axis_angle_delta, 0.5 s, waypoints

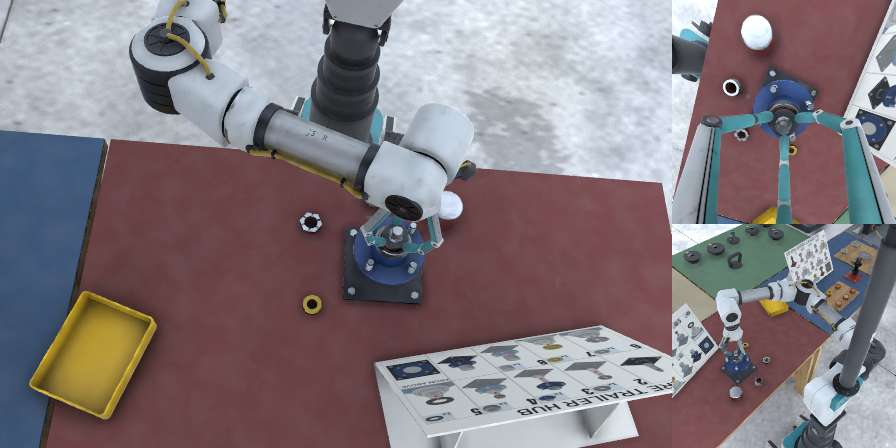R 493 141 141, 0 0 -100, 100 7 0, 35, tips 0 -25 198, 19 15 198, -20 12 198. Base. Camera 942 42 1116, -42 0 -91, -19 98 9

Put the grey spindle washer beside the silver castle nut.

position: -1.0 -2.8 5.6; gripper: 2.0; thumb: 0.0 3.3 -1.1; index: -3.7 -2.9 -1.9; middle: 3.6 -2.1 -1.7
base: 0.0 0.0 0.0
